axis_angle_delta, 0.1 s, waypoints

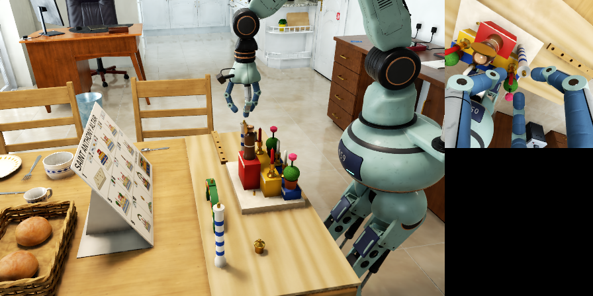R 399 -66 256, 1 -1 -100, -2 -100 1, 38, tips 0 -27 147, 23 14 146, -23 13 146. Base. Camera 636 922 663, -15 -87 -47, -98 18 -2

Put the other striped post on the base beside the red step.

position: 1.3 3.6 1.6; rotation: 0.19 0.96 0.22 0.2; gripper: 3.8; thumb: 0.0 0.0 0.0; index: 0.1 0.1 0.0; middle: 0.0 0.0 0.0
base: 0.0 0.1 0.0
